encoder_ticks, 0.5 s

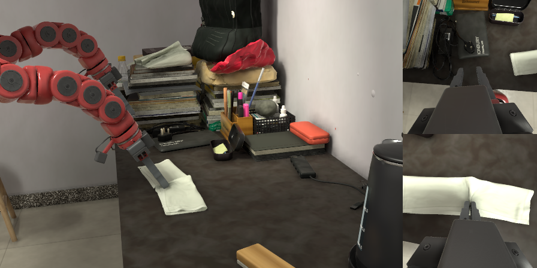R joints -20 -2 8 21 9 -17 15, 512 -121 17, 50 7 -86, 13 -99 0, 4. L joints 12 -7 -9 33 -10 -26 -16, 456 224 126, 49 7 -87, 15 -99 0, 31. Torso joints 868. Camera 415 -1273 474, 16 95 -28, 98 -18 -5
1816,2024,2142,2293,2152,1857,2216,4,2185,1966,1943,2421,1935,1749,1869,31,868

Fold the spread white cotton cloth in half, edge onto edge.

1852,2016,2164,2326,2197,1822,2208,6,2184,1966,1942,2421,1935,1749,1869,31,868
